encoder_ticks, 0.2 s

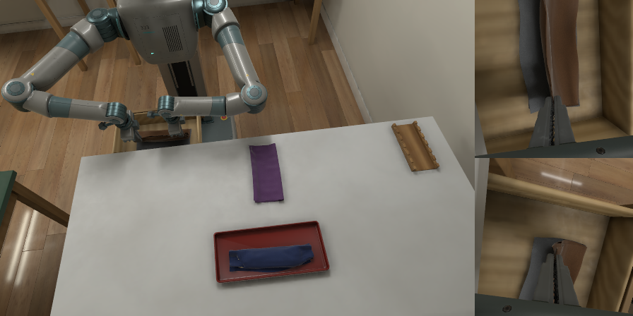R joints 88 44 -107 126 -91 78 -10, 417 -195 805, -20 -1 -98, -98 -3 20, 3. L joints 73 19 -89 115 85 -91 8, 418 3 805, -19 -1 -98, -98 -3 19, 3. Torso joints 657. Base. Camera 1259 242 1934, -51 1 -86, 11 99 -6
3048,2543,825,3484,1011,2931,1934,3,2883,2259,1035,3360,3011,1014,2144,3,657,0,0,2048

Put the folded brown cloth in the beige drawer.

3037,2540,822,3462,993,2923,1920,0,2876,2261,1028,3343,2990,1023,2124,3,657,0,0,2048
